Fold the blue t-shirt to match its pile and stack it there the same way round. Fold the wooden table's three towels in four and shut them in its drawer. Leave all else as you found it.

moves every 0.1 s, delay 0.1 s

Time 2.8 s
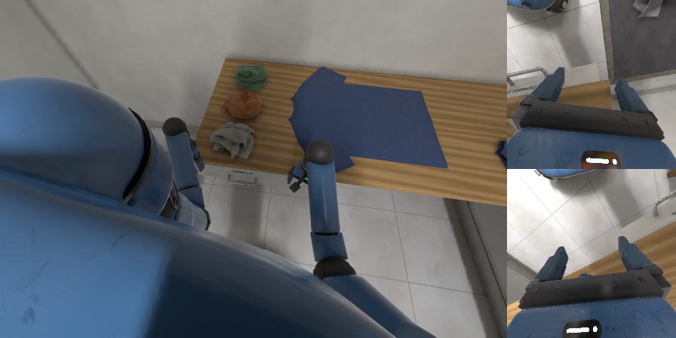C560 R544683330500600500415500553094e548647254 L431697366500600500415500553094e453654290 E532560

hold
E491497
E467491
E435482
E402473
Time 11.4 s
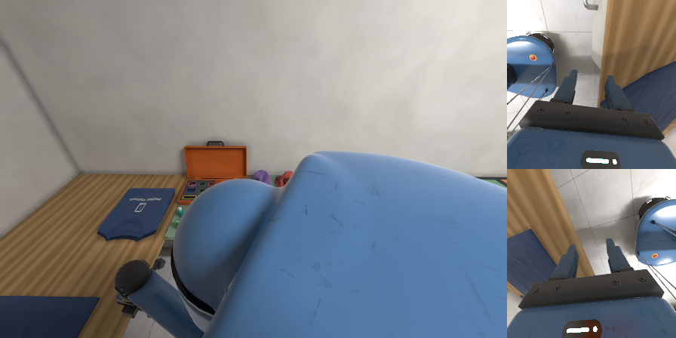C534 R410685322476597507595525483053e491665284 L402685166475597501405475518051e487664178 E420534

B530446526
B528449525
B526453522
B524458520
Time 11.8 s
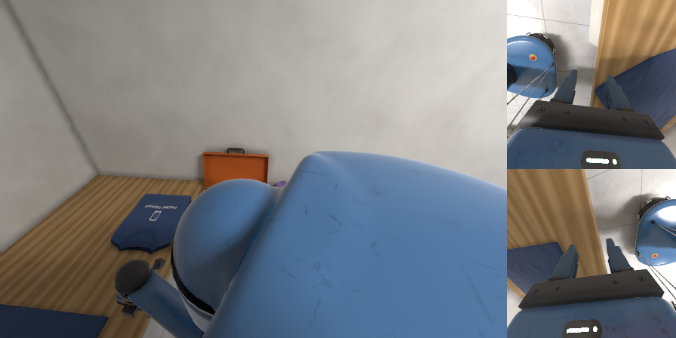C534 R410685322476597507595525483053e490665284 L402685165475597501405475518051e487664178 E420534

B520463517
B516469515
B513475512
B510482509
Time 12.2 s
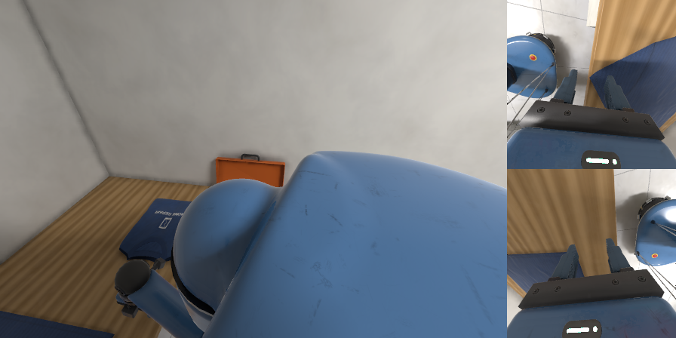C534 R411686322476597507595525483053e490665285 L402685165475597501405475518051e487664179 E420534

B506488505
B503495502
hold
hold
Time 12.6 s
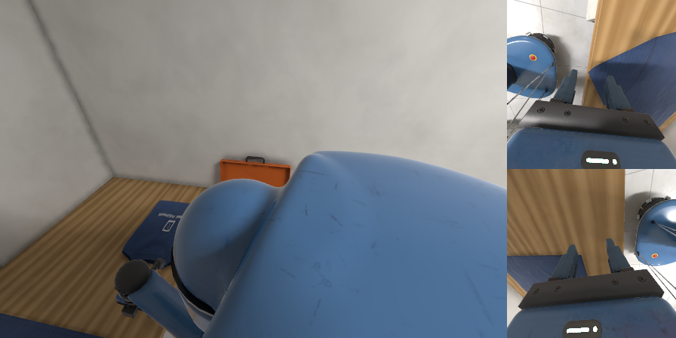C534 R410686322476597507595525483053e489665287 L402685165475597501405475518051e487664181 E420534

hold
hold
hold
E501500
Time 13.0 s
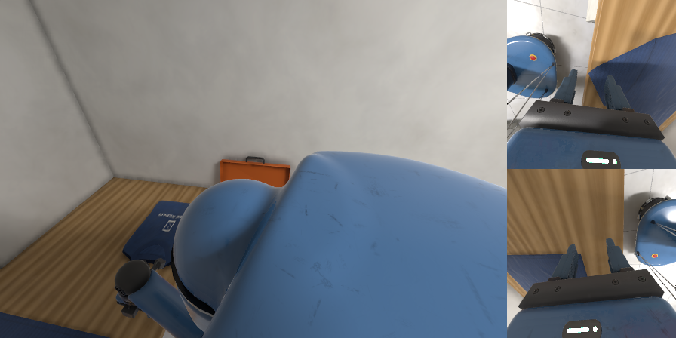C534 R410685322476597507595525483053e489665287 L402685166475597501405475518051e486664181 E420534

E512503
E535508
E566516
E597523
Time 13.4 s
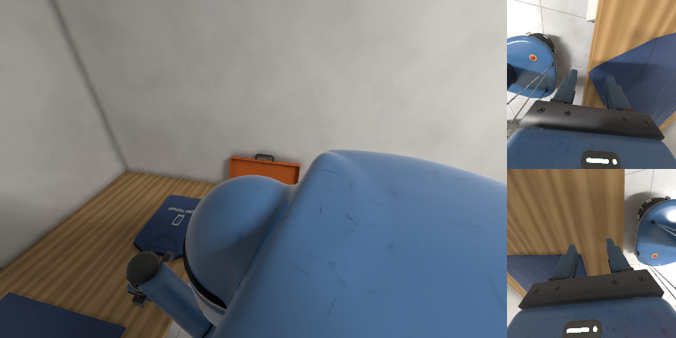C535 R418685329477597509594525475053e494664288 L397685174475597504407475525051e483664182 E425536

E623530
E643534
E654537
E655537
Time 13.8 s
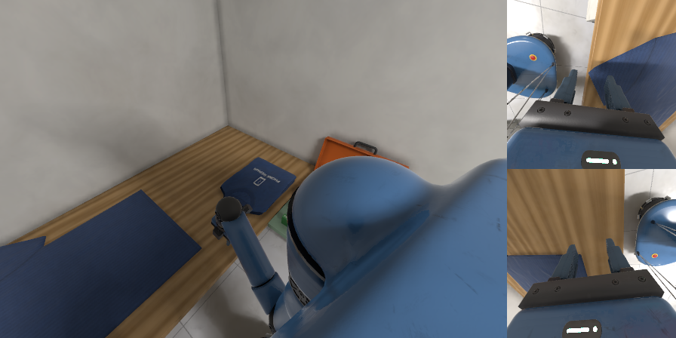C543 R481682356485597520568525431053e524662282 L383682233480597516433475570051e460661197 E455543

E647536
E630532
E606526
E574518
